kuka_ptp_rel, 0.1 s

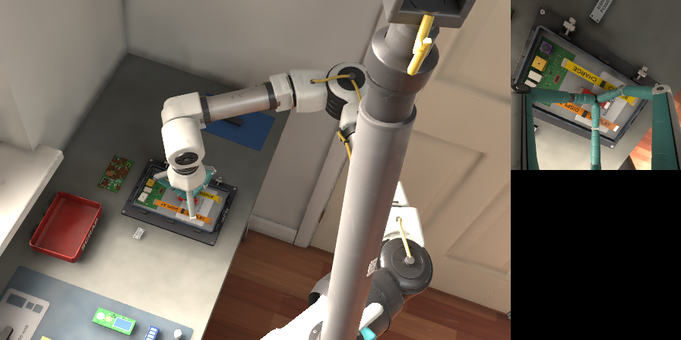R joints 110 34 -104 100 -90 84 32, 549 -99 778, 5 -11 -99, -84 -55 2, 5, tips 0 -8 167, 8 4 168, -8 5 167. Torso joints 207. Camera -29 344 2037, 37 -42 -83, -62 -77 11

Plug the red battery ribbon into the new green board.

PTP_REL {A1 -0.05, A2 -0.63, A3 0.15, A4 -1.02, A5 0.17, A6 0.11, A7 -0.40}
GRIP(0.0)
SET_thumb({thumb_x 0.0, thumb_y 1.0, thumb_z -0.8})
SET_index({index_x -1.0, index_y 0.0, index_z -1.8})
SET_middle({middle_x 1.0, middle_y 0.0, middle_z -1.0})
